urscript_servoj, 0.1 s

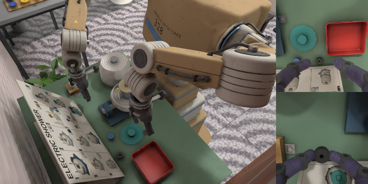R joints 102 0 -118 70 -67 19 71, 450 -109 63, -1 0 -100, 1 100 0, 18, tips 0 -18 146, 0 16 146. L joints 126 24 -116 111 -68 25 84, 370 201 186, 0 0 -100, 0 100 0, 34, tips 0 26 146, 0 -25 146. Torso joints 462. Base. Camera 565 477 831, -33 -49 -80, -83 56 0
servoj([1.7765, 0.0028, -2.0631, 1.2134, -1.1647, 0.3342, 1.2445]) # right
rq_move(219) # right
set_thumb([0.000, -0.018, 0.146]) # right
set_index([0.000, 0.016, 0.146]) # right
servoj([2.2042, 0.4190, -2.0306, 1.9390, -1.1924, 0.4358, 1.4720]) # left
rq_move(185) # left
set_thumb([0.000, 0.026, 0.146]) # left
set_index([0.000, -0.025, 0.146]) # left
set_torso([0.462])
set_base([0.000, 0.000, 0.0000])

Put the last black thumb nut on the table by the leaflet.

servoj([1.7098, -0.0101, -2.0878, 1.1741, -1.1240, 0.2911, 1.2274]) # right
rq_move(249) # right
set_thumb([0.000, -0.005, 0.141]) # right
set_index([0.000, -0.001, 0.139]) # right
servoj([2.2044, 0.4193, -2.0302, 1.9400, -1.1924, 0.4362, 1.4727]) # left
